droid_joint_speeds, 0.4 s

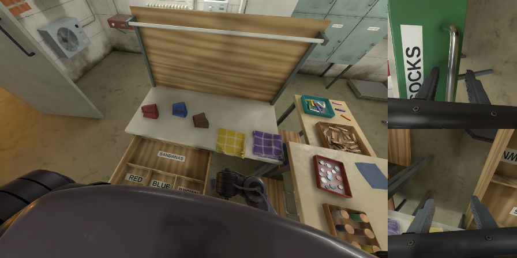R joints -19 17 -30 127 -58 -101 -105, 270 -95 900, 22 -13 -97, -25 95 -18, 55. L joints -36 19 -64 46 77 23 -28, 66 238 694, 88 -3 -47, -47 1 -88, 40. Torso joints 835. Base. Head 12 56. Camera 120 15 1534, 55 11 -83, 20 -98 0

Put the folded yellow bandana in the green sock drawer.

[-0.01, -0.01, 0.01, 0.01, 0.01, -0.01, -0.01, 0.50, -0.21, -0.01, 0.25, 0.13, -0.06, 0.23, -0.11, 0.64, -0.002, 0.000, 0.000, 0.000, 0.00, 0.00]
